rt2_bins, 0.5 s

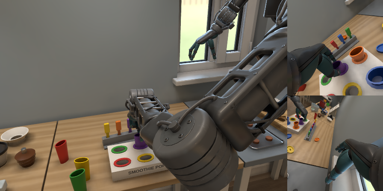R 354 -379 293, 0 0 -100, 91 42 0, 96, tips 15 -12 123, 21 106 124, 4 106 125, -13 107 122. L 481 115 94, 2 2 -100, -62 78 1, 18, tips 15 -23 124, 15 -67 126, 7 -45 63, -10 -44 55. Base. Camera 150 740 568, 41 -82 -40, -90 -43 -4

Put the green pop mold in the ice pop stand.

0 128 128 128 128 128 128 0 128 128 128 128 128 128 128 128 128 128 128 128 143 167 153 128 130 143 177 128 130 128 128 122 128 127 129 136 128 131 136 128 128 128
